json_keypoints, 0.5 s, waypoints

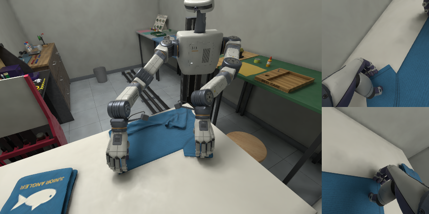R 786 -439 817, 2 0 -100, 100 -6 3, 38, tips 15 21 124, 21 74 126, 4 74 125, -13 74 122, -27 76 110. L 736 -133 818, 3 0 -100, -100 8 -3, 40, tips 15 -19 125, 21 -74 126, 4 -74 125, -12 -75 122, -28 -77 110. Base. Camera 1169 -280 1362, -81 -1 -58, 3 100 -5
{"right": {"points": [783.3, -438.9, 937.1, 757.3, -437.8, 816.5, 815.2, -441.1, 817.9], "thumb": [14.7, 20.6, 124.0], "index": [21.1, 73.6, 125.5], "middle": [4.0, 73.6, 125.5], "ring": [-12.8, 74.2, 121.6], "little": [-27.1, 75.9, 109.7]}, "left": {"points": [732.5, -132.7, 938.4, 705.7, -130.1, 817.6, 765.3, -135.1, 819.1], "thumb": [15.1, -19.2, 124.6], "index": [21.1, -74.2, 125.8], "middle": [3.8, -73.9, 125.2], "ring": [-12.4, -74.5, 121.8], "little": [-27.6, -76.7, 109.6]}, "base": [0.0, 0.0, 0.000]}

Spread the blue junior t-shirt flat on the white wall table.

{"right": {"points": [783.4, -438.7, 932.3, 757.1, -437.3, 811.6, 815.9, -441.1, 813.1], "thumb": [14.8, 20.3, 124.0], "index": [21.1, 74.0, 125.5], "middle": [4.0, 73.2, 125.5], "ring": [-12.7, 74.5, 121.6], "little": [-27.1, 76.1, 109.7]}, "left": {"points": [732.5, -132.7, 933.4, 705.8, -130.1, 812.6, 765.3, -135.1, 814.2], "thumb": [15.1, -18.9, 124.5], "index": [21.1, -74.2, 124.8], "middle": [3.8, -74.6, 125.4], "ring": [-12.5, -74.4, 121.8], "little": [-27.6, -76.5, 109.6]}}
